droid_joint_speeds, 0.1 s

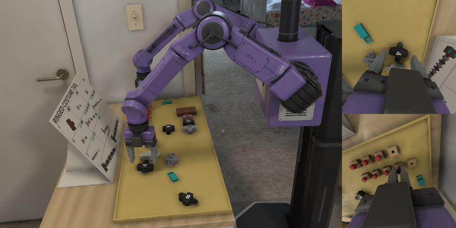R joints 123 14 16 75 -11 -61 32, 601 -255 838, 0 0 -100, -2 -100 0, 12. L joints 133 -8 1 90 20 -50 100, 549 196 842, 0 0 -100, 100 -8 0, 70. Torso joints 686. Base. Camera 328 1081 1500, 11 -87 -48, -99 -8 -8

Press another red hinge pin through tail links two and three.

[0.16, 0.09, 0.11, 0.09, -0.07, -0.17, 0.15, 1.00, -0.01, 0.00, 0.00, -0.02, 0.00, -0.01, 0.01, 0.26, -0.001, 0.000, 0.000, 0.00]
